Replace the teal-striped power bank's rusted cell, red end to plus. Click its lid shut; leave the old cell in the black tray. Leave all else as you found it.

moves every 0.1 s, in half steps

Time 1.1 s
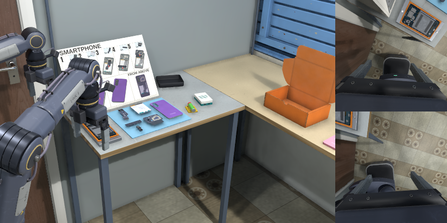C529 R445660488500600500581500442110e420616415 L387661560500600500581500442110e324620517

R499498498 L499498498
B500499501
B502496504
B503491507
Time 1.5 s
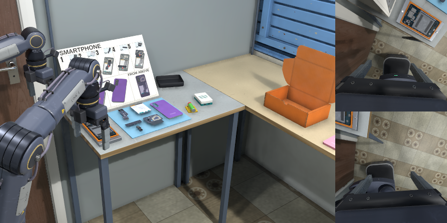C529 R445660489500600500582500442110e421616415 L387661560500600500582500442110e324620517

B505486511
B507481515
R499500498 B509477519
B510473522
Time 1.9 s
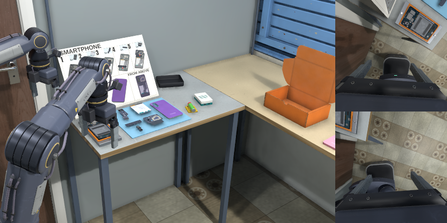C529 R451660491500600500584500446110e429616417 L390661559500600500584500446110e329620514

B512468527
B514464530
B516460534
B518456537
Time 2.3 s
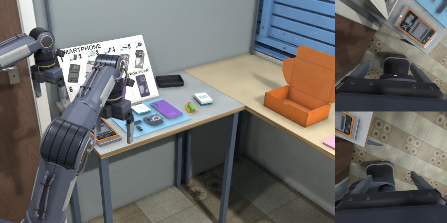C529 R463660497500600500589500454110e446616420 L396661559500600500589500454110e338620509

B519453539
B520448542
B521446545
B523443548
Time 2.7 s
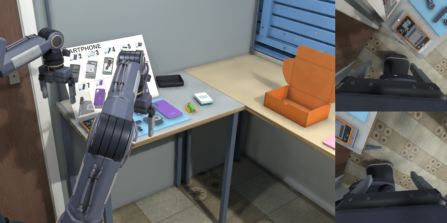C529 R477660506500600500594500465110e470616428 L403661560500600500594500465110e351620503

B525440550
B526438552
B527435554
B527434555
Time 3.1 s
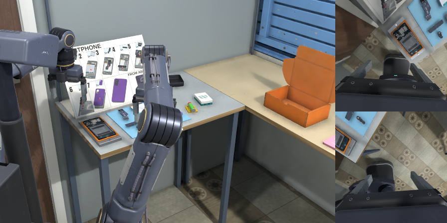C529 R493660520500600500598500480110e497616441 L412661562500600500598500480110e369620498

B528431558
B529430559
L499500498 B530428560
B530429559
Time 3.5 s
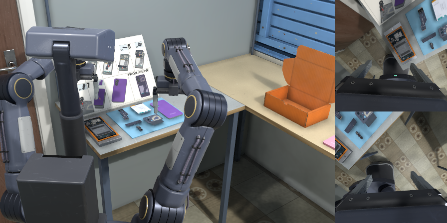C529 R507660536500600500600500495110e526616461 L421661565500600500600500495110e390620495

B530428561
B531427562
B531427561
B530428560
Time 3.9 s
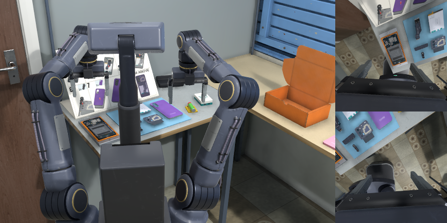C529 R520660557500600500599500512110e551616487 L430661570500600500599500512110e412620496

B530427561
B530428560
B529431558
B528433557
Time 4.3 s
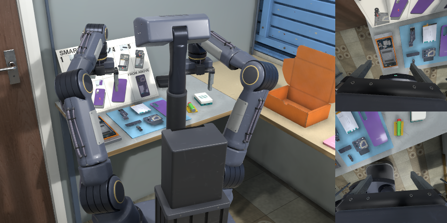C529 R529661579500600500596500529110e572616516 L438661577500600500596500529110e433620501

B528433557
B527435554
B526437553
B525440550
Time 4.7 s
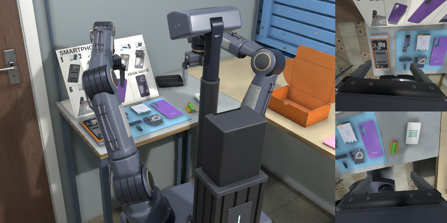C529 R534660604500600500589500546110e586616545 L444661585500600500589500546110e451620508

B523443548
B522446545
B520449542
B519451540
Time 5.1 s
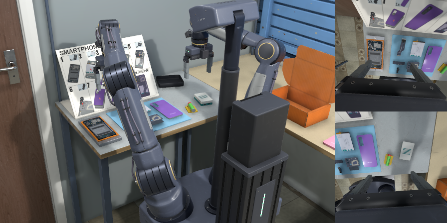C529 R535661622500600500582500557110e594616572 L448661592500600500582500557110e465620517

B517456536
B517459535
B514464530
B513467528
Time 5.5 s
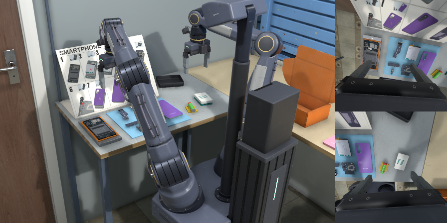C529 R534661636500600500576500565110e598616592 L450662597500600500576500564110e475620524

B511472523
B509476520
B507480516
B505485513
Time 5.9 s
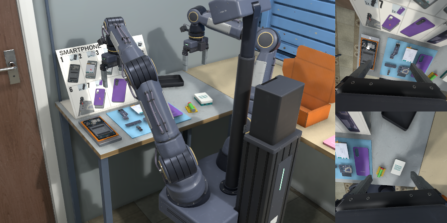C529 R533660643500600500573500569110e600616604 L452661601500600500573500569110e481620529

B504490508
B502495504
hold
hold
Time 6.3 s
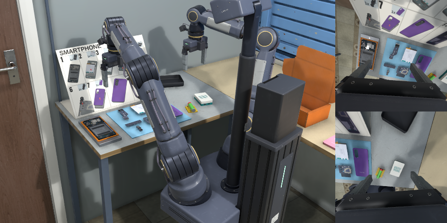C529 R532660644500600500572500569110e600616607 L452661601500600500572500569110e482620531

hold
hold
R508500502505492504500 L518502506500502500500
R518504503508480509500 L537504515500504500500
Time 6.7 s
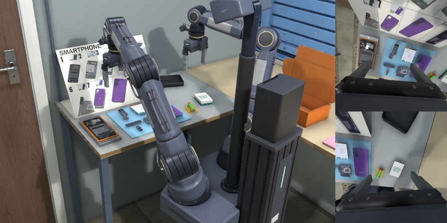C529 R533661645499600501571500571110e601616607 L453662602500600500572500569110e482620531

R535506507513464518500 L569508528500508500500
R547508511517452525496 L595512540500512500470
R555510513519442531500 L613516550500516500500
R556510510516440534500 L616516551500516500500
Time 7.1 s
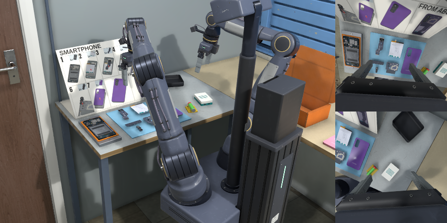C529 R543663647478597509539501592110e615618596 L474665611500600499579500562098e486619534

R555510509512438535500 L616518551500516500500
R555510506509438537500 L617516550502516499500
R554516504504438537500 L617516550502516499500
R555524502500440538500 L616516551502514499500
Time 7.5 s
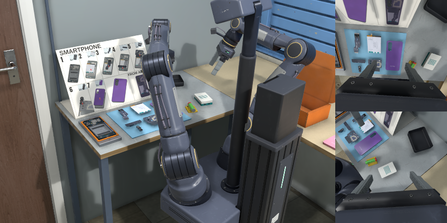C529 R554666649451587497496501600106e627622586 L498668622500600500585500552080e493620543

R551538499498446534500 L616516551500514500500
R544548499496452528500 L616516551500516500500
R527542498496470517500 L616518551502516499500
R512530497498486508500 L615522549502516499500
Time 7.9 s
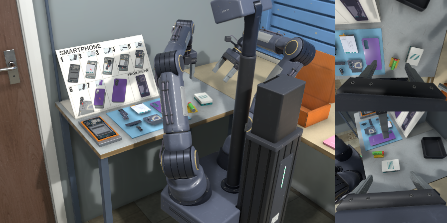C529 R562675649439577479468501595106e627622589 L522672633500600500590500543080e503624556

R505516497501494502500 L616534548502516499500
R503504498 L607546545502514499500
L583552536502510499500
R501498497500500500500 L560550524502508499500
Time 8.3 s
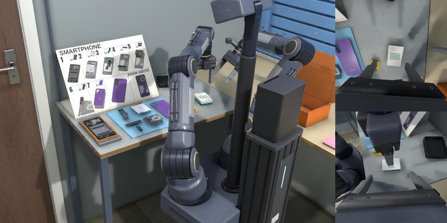C529 R562676649439577478466500594106e626622589 L542682642500600500594500535080e515632568

L528532511
L511516503
hold
L499500498500500500500
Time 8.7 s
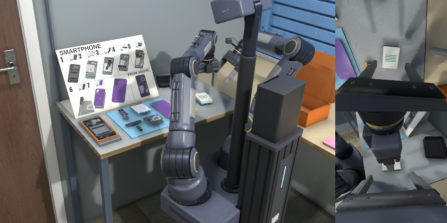C529 R562676649439576478466500594106e626622589 L545685643500600500594500533080e517633569

R499498498
hold
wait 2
R500496496 L500498496
L499496494
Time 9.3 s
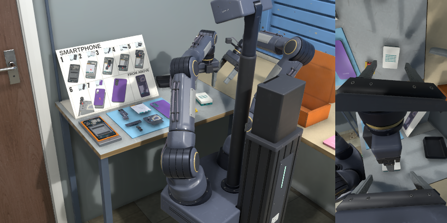C529 R562676649439576478466500594106e626622589 L545686643500600500594500533080e517634569

hold
R500498496
hold
hold
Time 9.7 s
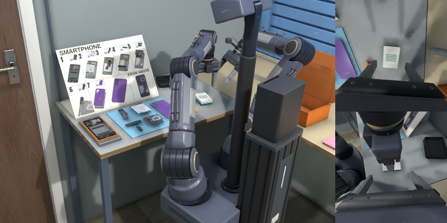C529 R562676649439576478466500594106e626622589 L545685642500600500594500533080e517633569

R499502498 L499508498
R498506497 L499518498
R495512496 L499532498
R493516493 L501544497
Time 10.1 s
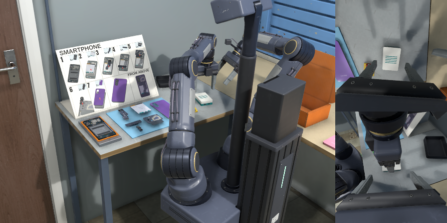C529 R562678648439576478467500594106e626622589 L545689642500600500594500533080e517633569

R491518494 L501550497
R492516495 L501546497
R495510496 L501532497
R497504495 L499516498
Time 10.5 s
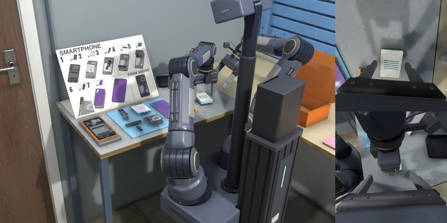C529 R560681648439576478466500594106e626621590 L545699642500600500594500533080e516634570

R498500497 L499504498
hold
hold
L501498497500500500460
L501498497500500500460
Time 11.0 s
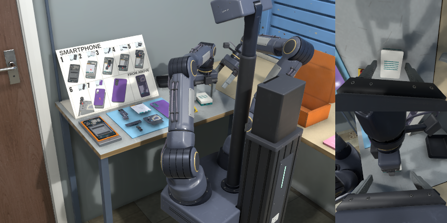C529 R560681648439576478466500594106e626621590 L545699642500600500594500533080e516634570

L501498497500500500460
L501498497500500500460
L501500497500500500460
L501500497500500500490
L499496498502502496490
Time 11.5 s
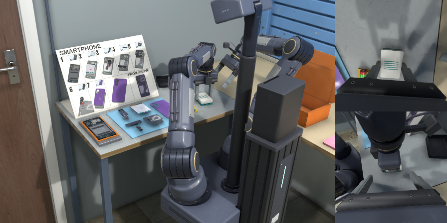C529 R560681648439576478466500594106e626621590 L545699642500600500594500533057e516634570

L498492497505500492490
L495490496507500484500
R498500497 L495488496511500472500
R492508495 L492488495513500464500
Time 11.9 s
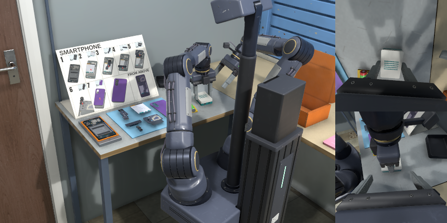C529 R560681648439576478466500594106e626621590 L544698642511599504594488533057e510631567

R485518491 L492488495514500461500
R476530487 L492488495514500461500
R466542486 L492490495514500461500
R460548485 L492490495511500465500
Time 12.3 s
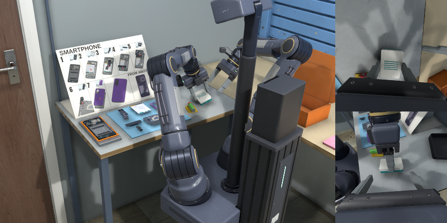C529 R555688646439576478466500594106e624621591 L543696642538591514586459530057e495629560

R462546484 L495492496509500473500
R470540486 L498494497507500484500
R479526489 L498496497
R490512495
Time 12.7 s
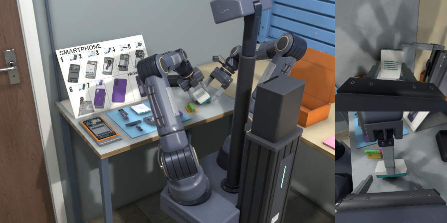C529 R548696644439576478466500594106e620619594 L542695641550585518580447528057e489629558

R495504496
hold
hold
R501498497500500500460
R502498499500500500460
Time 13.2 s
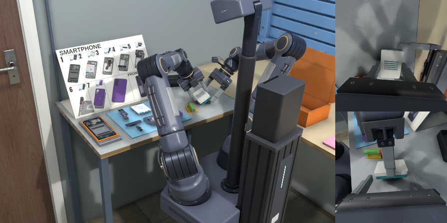C529 R548697643439576478466500594106e620619595 L542695641550585518580447528057e489629558

R502498499500502500460
hold
R500498496500500500460
R500498496500498500490
R500498496500500500490
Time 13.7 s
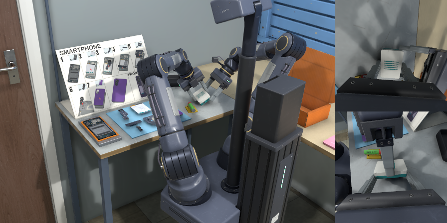C529 R548697644439576478467500594086e620619595 L542695641550585517580447528057e489629558

R500498496500500500490
hold
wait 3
L499494498
L496490498
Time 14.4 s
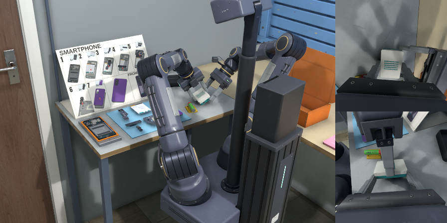C529 R548697643439576479467500595086e620619594 L542695641549585517580448528057e489629558

L491484496
R501500497 L488478496
L489480493
L488480491
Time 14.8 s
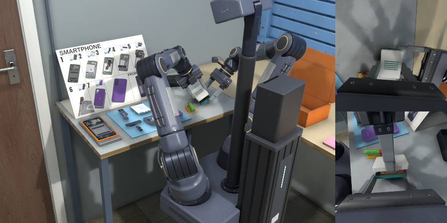C529 R548697643439576478467501594086e620619595 L540692641550585518580447528057e488628556

L477484489498500504500
R499498498500500500505 L459486483496500509500
L432490474494500518500
R501498497502500499500 L405492464491500524500
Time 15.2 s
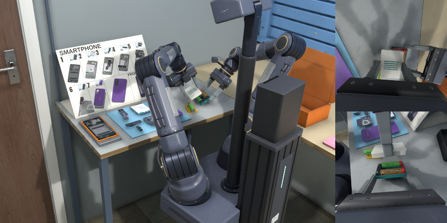C529 R548697643439577478467501594086e619619595 L529689637542589515584455529057e487626553

R502500499505500490500 L391492459488500531500
R504506500508500479500 L385490458488500533500
R507512500512500467500 L382490457488500533500
R507516500516500457500 L383490455489500532500
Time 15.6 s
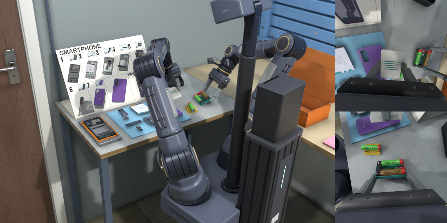C529 R549698644450585482467500594086e620619594 L508688630524597509591475532057e486624547

R508516502517500452500 L387490457489500532500
R510514501516500450500 L392488458488500531500
R510512501518500454500 L417490469491500524500
R510510501516500457500 L444492478493500516500
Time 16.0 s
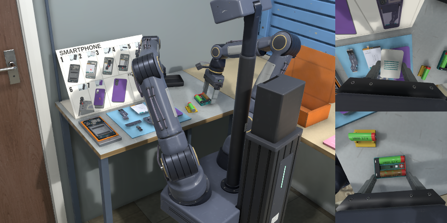C529 R551702644485599495467500594086e616618597 L486685622503600501594497533057e485622543

R508508502512500467500 L471496487496500509500
R506504501507500477514
R503502498504500488500 L502500499
R502500499
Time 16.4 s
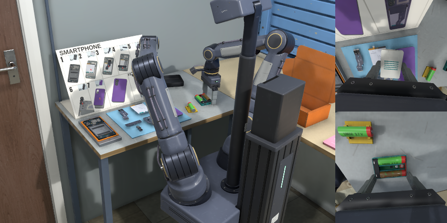C529 R552702645500600500467500595086e611617600 L483685621500600500594500533057e485622542

hold
hold
hold
R501496497
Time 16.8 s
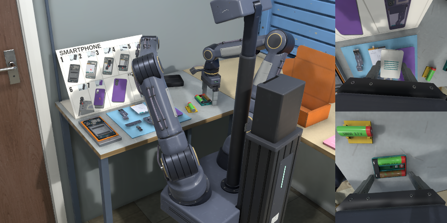C529 R552703645500600500467500594100e611617601 L483685621500600500594500533057e485622543

R501482497
R501464497
R499442498500504500500
R498430497500510500460
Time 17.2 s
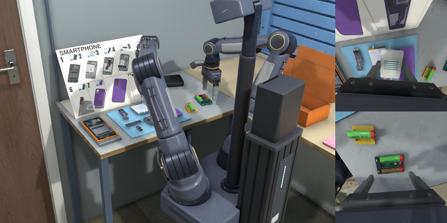C529 R552696645500600500468500595100e613617600 L483685621500600500594500533057e485622543

R493448497500528500460
R492474498500550500460
R489492497500568500500
R486496497500578500460
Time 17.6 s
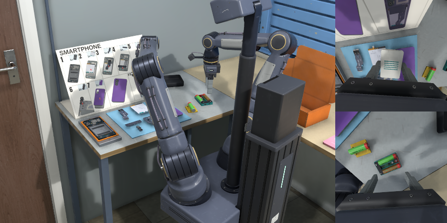C529 R550689645500600500506500600070e613617599 L483686621500600500594500533057e485622543

R485500498500582500460
R486500499500584500460
R487498498500582500462
R486498497500582500500
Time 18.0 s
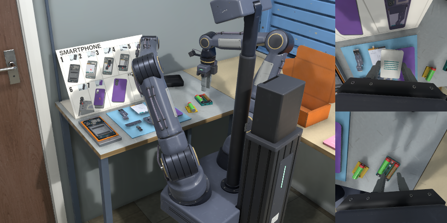C529 R547689645500600500555500584032e610617601 L483686621500600500594500533057e485622543

R486500497500582500500
R487500498501578502500
R490498499501562502500
R492498498500546500500
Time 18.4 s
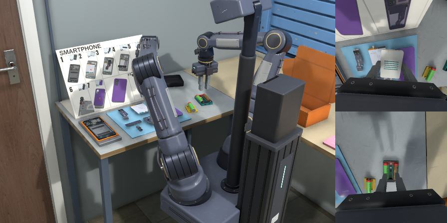C529 R544689645500600500592500540022e609617602 L483685621500600500594500533057e485622543

R496498498500526500500
hold
R501498497
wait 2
R511504498
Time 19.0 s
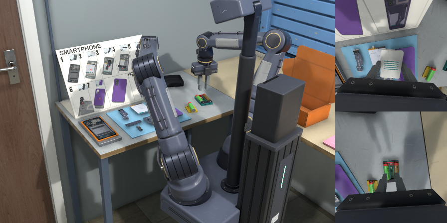C529 R544689645500600500594500533022e608617602 L483685621500600500594500533057e485622543

R521510499
R524522501
R520532502
R513540499
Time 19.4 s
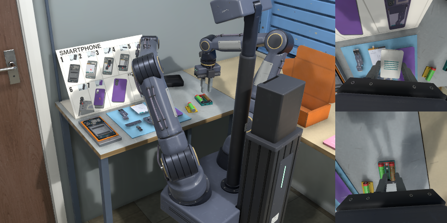C529 R548692645500600500594500533022e610617601 L483685621500600500594500533057e485622543

R506538499
R502528499
R501518497500500500490
hold
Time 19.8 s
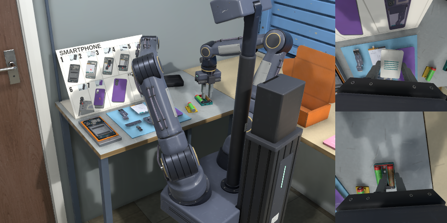C529 R549700645500600500594500533022e609617601 L483686621500600500594500533057e485622543

hold
hold
hold
hold
R499496498500500500493
